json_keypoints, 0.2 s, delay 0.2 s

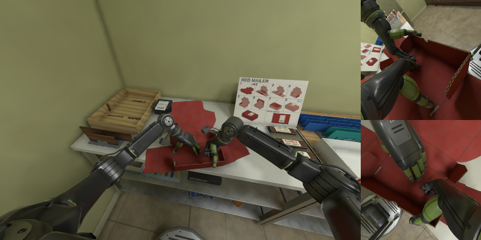R 445 -70 41, -53 3 -85, 81 31 -49, 84, tips 16 -4 124, 20 97 126, 3 93 125, -12 92 121, -28 95 107. L 483 51 16, 0 -2 -100, 5 100 -2, 96, tips 16 12 123, 21 -104 125, 5 -108 125, -13 -107 122, -28 -104 102. Base. Camera 103 15 579, 74 14 -66, 18 -98 0
{"right": {"points": [508.6, -73.1, 142.7, 403.0, -85.8, 66.4, 487.8, -53.8, 14.9], "thumb": [15.5, -4.0, 124.0], "index": [20.4, 96.8, 125.7], "middle": [3.5, 93.4, 124.7], "ring": [-12.3, 92.4, 121.5], "little": [-27.9, 94.6, 106.8]}, "left": {"points": [482.6, 53.7, 135.7, 485.3, 109.3, 14.6, 480.0, -6.5, 16.8], "thumb": [15.5, 12.5, 122.8], "index": [20.7, -104.1, 124.8], "middle": [4.8, -108.5, 125.3], "ring": [-12.8, -106.5, 121.8], "little": [-28.4, -104.0, 102.3]}, "base": [0.0, 0.0, 0.000]}

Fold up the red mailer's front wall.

{"right": {"points": [509.4, -72.7, 136.9, 403.0, -85.7, 61.9, 486.9, -53.4, 9.5], "thumb": [15.0, 0.0, 124.8], "index": [21.0, 97.8, 125.5], "middle": [4.0, 98.6, 125.2], "ring": [-12.4, 94.1, 121.6], "little": [-27.9, 95.2, 106.8]}, "left": {"points": [484.4, 53.3, 131.5, 486.7, 111.0, 11.4, 481.9, -4.8, 11.6], "thumb": [14.6, 11.6, 122.8], "index": [20.7, -106.0, 124.6], "middle": [3.3, -101.4, 126.8], "ring": [-12.8, -106.7, 121.7]}, "base": [0.1, 0.0, 0.000]}
